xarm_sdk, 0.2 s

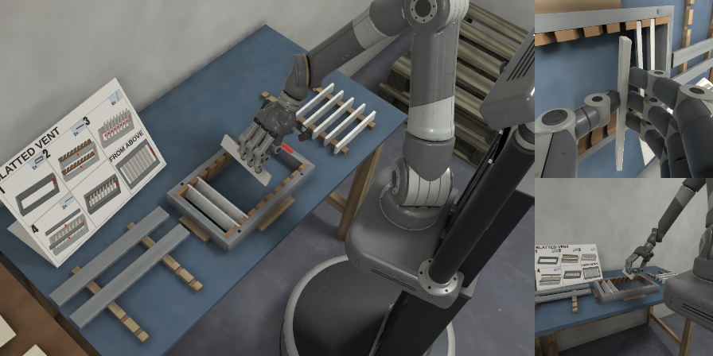R 477 6 126, 18 59 -79, 35 71 61, 3, tips 0 -15 175, 30 11 178, 0 11 178, -30 11 177. Camera 76 880 1392, 22 -54 -81, -89 -46 6
arm.set_servo_cartesian([477.3, 6.3, 125.7, 142.1, -4.5, 157.1])
arm.set_gripper_position(14)
arm.move_thumb(0.0, -14.8, 174.9)
arm.move_index(30.3, 11.1, 177.5)
arm.move_middle(0.0, 11.0, 177.9)
arm.move_ring(-30.3, 11.1, 177.5)

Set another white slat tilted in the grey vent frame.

arm.set_servo_cartesian([475.1, 41.3, 115.9, 138.8, -2.7, 165.8])
arm.set_gripper_position(0)
arm.move_thumb(0.0, 12.4, 159.9)
arm.move_index(30.3, -2.7, 171.0)
arm.move_middle(0.0, -4.9, 171.2)
arm.move_ring(-30.3, -2.7, 170.9)
